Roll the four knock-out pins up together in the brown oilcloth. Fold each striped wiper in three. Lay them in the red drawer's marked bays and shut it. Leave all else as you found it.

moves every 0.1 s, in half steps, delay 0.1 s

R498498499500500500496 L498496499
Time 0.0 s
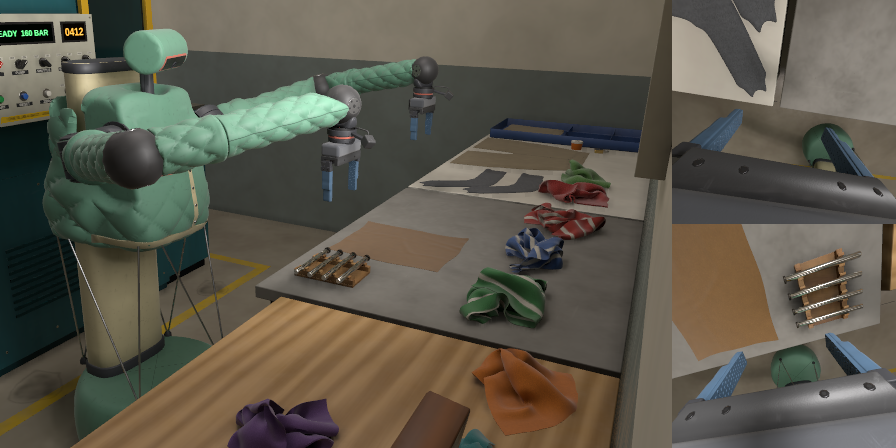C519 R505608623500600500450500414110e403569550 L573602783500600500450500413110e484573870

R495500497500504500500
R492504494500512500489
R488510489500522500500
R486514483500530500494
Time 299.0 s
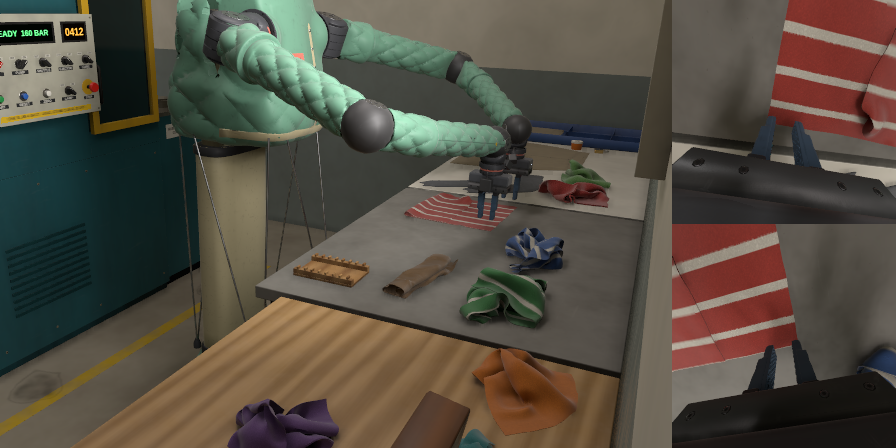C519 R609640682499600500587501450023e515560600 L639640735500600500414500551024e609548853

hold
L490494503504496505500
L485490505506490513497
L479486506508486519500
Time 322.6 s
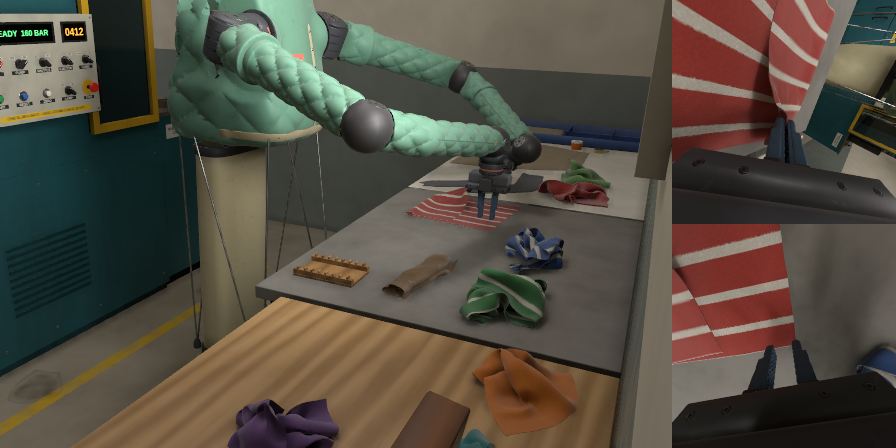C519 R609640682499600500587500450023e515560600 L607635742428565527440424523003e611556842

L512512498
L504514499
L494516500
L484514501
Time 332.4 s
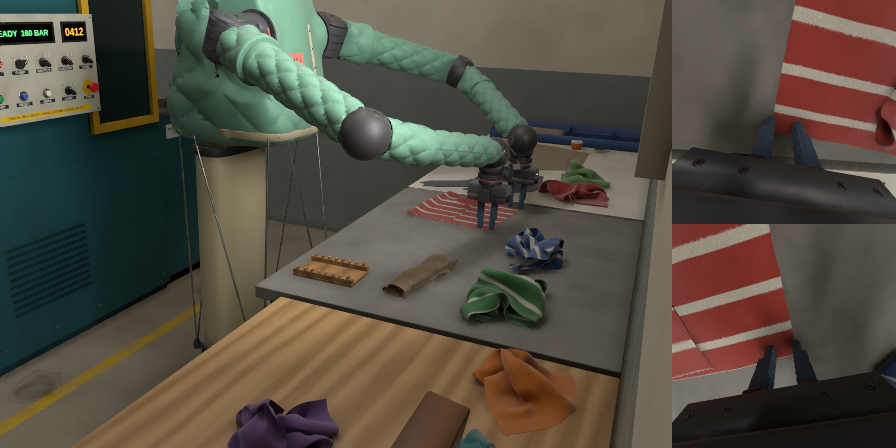C519 R610647682500600500583500444023e515565602 L644647733500600499418501557024e610552849

L498504499
hold
R498504499
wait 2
R496504499501500502500
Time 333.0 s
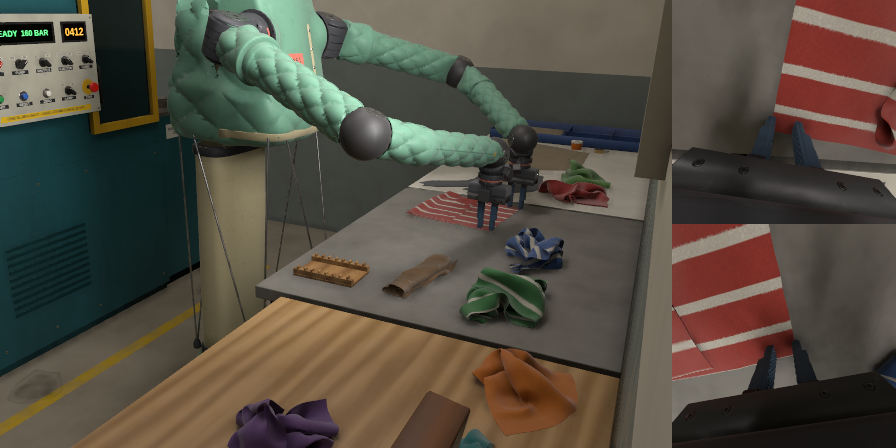C519 R610647682500600500583500444023e515565602 L644647733500600500418500557025e610552849

R496504499503500503500 L498504501502500501500
hold
hold
hold
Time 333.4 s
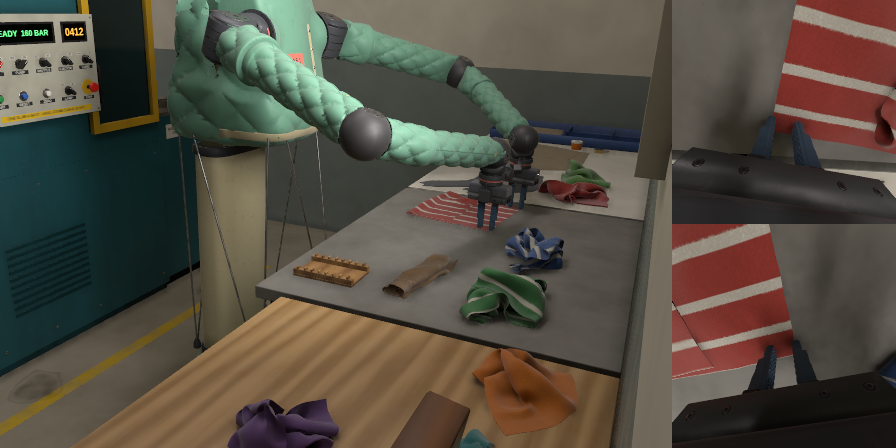C519 R610647682499600501583502444023e515565602 L644647733499600500418499557024e610552848

L496502499
hold
hold
hold
R496504499500500500500
L496504499
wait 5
R496504499500500500496 L496502499500500500495
hold
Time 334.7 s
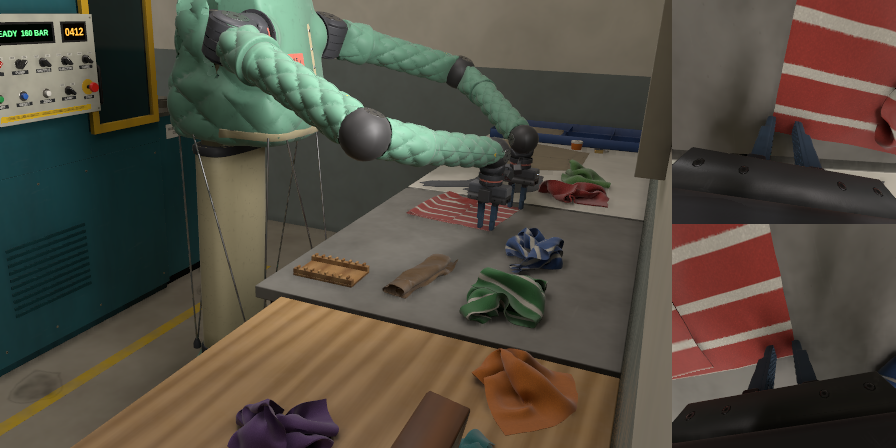C519 R610647682499600501583501444023e515565602 L644647733500600500418499557025e610552848

L496504501
hold
hold
hold
R498504499500500500496 L496504499501500502496
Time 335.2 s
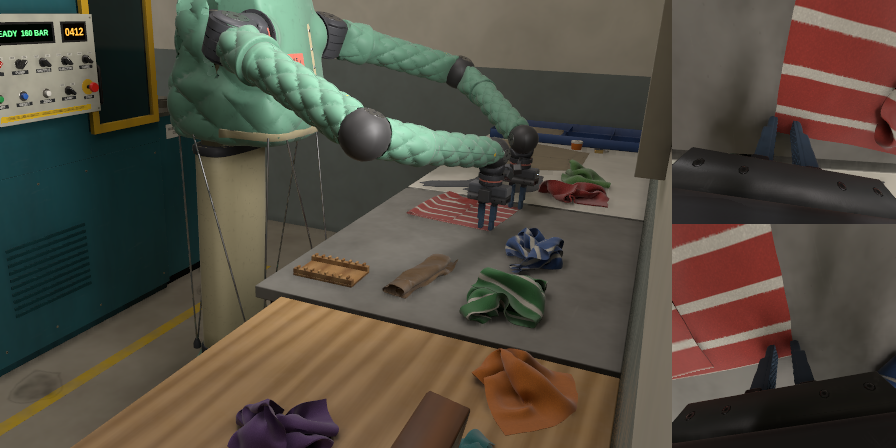C519 R609647682499600501583501444019e515565602 L644647733500600500418499557020e610552849

hold
R496504499
hold
R496504499501500502495 L496504501500500500495
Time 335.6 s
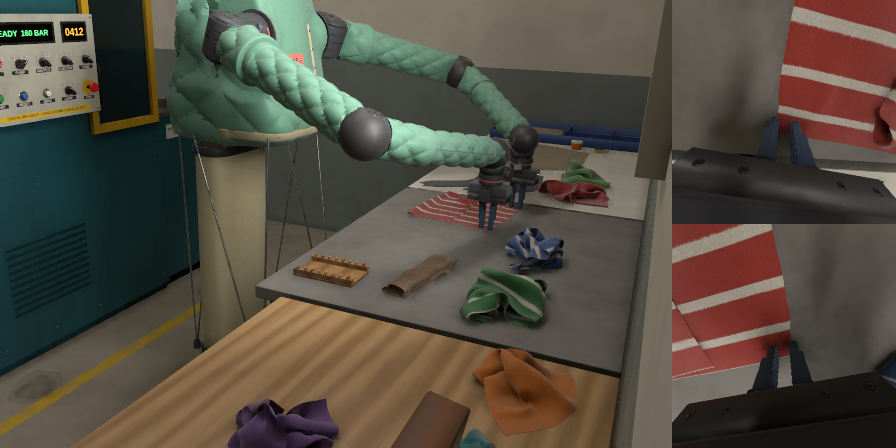C519 R610647682499600501583501444016e515565602 L644647733499600500418499557016e610552848

hold
hold
hold
R496504499500500500497 L496504499502500499497
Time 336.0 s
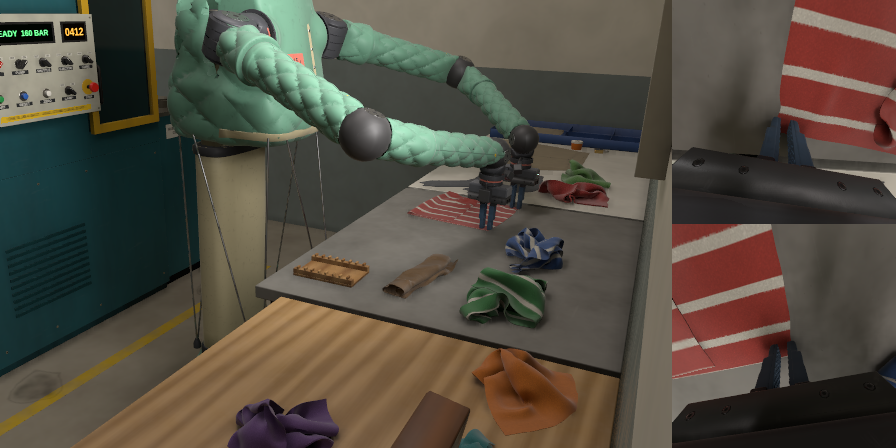C519 R610647682499600501583502444011e515565602 L644647733499600500418499557012e610552849

hold
hold
hold
R496504499500500500495 L496504501500500500495
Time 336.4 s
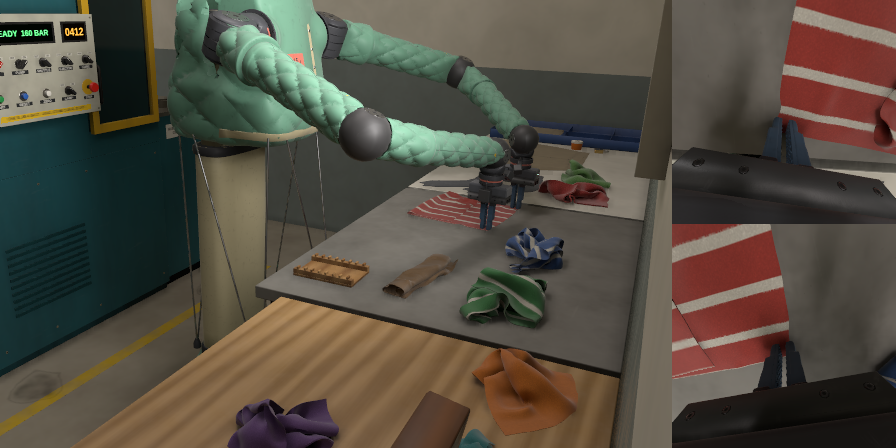C519 R610647682499600501583501444007e515565602 L644647733499600501417499556008e610552848

hold
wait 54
R496498499 L496496501
R496492499498500501514 L494488502500502500514
R492488502 L493486504
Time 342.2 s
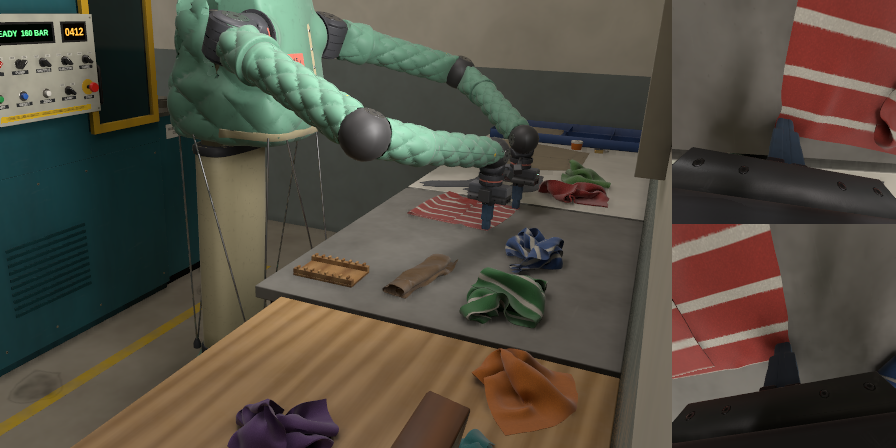C519 R609647681499600501583501444000e515565602 L644647733499600501417499556000e610552849

R487488506500500500532 L491488505500500500532
R485492507 L487492506
R485496507500500500520 L487494506500500500518
R485498507 L488496508
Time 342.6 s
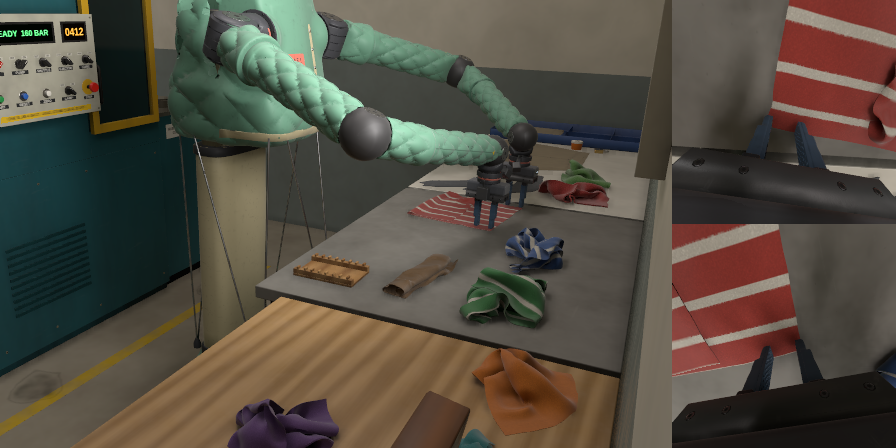C519 R608646683499600500583501444042e514565601 L643646734499600500418499557043e609551851

R485500507 L488498508
R491498505
hold
hold
